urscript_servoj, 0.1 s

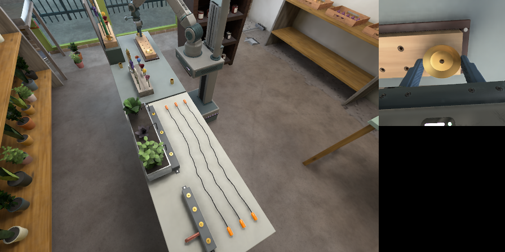R joints 68 45 16 85 -15 52 -47, 373 -498 81, -1 0 -100, -1 -100 0, 67. Torso joints 550. Base. Camera 712 1116 873, -28 -48 -83, -88 47 4
servoj([1.1827, 0.7904, 0.2731, 1.4772, -0.2567, 0.9110, -0.8203])
rq_move(100)
set_torso([0.550])
set_base([0.000, 0.000, 0.0000])

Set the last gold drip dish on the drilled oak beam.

servoj([1.1887, 0.7907, 0.2715, 1.4871, -0.2577, 0.9003, -0.8245])
rq_move(106)
set_base([0.000, 0.000, -0.0002])
